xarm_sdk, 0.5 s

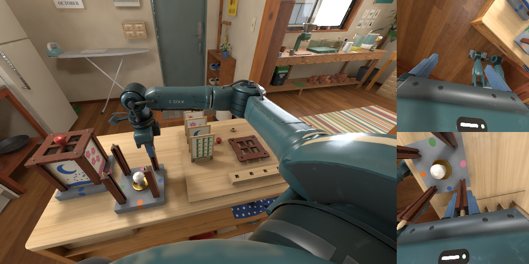R 490 -118 139, 0 -1 -100, 92 -39 0, 20. L 352 385 342, 0 0 -100, 0 -100 0, 110. Base. Head -35 40. Camera 99 -49 528, 63 -44 -64, -57 -82 0
right.set_servo_cartesian([490.2, -118.5, 139.3, 179.8, 0.3, 66.9])
right.set_gripper_position(153)
left.set_servo_cartesian([351.7, 384.6, 342.2, 180.0, 0.0, 0.1])
left.set_gripper_position(850)
base.move(0.0, 0.0, 0.0)
head.move(-34.9, 39.9)

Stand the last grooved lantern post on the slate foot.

right.set_servo_cartesian([490.2, -118.5, 136.7, 179.8, 0.3, 66.9])
right.set_gripper_position(246)
base.move(-0.2, -0.2, 0.0)
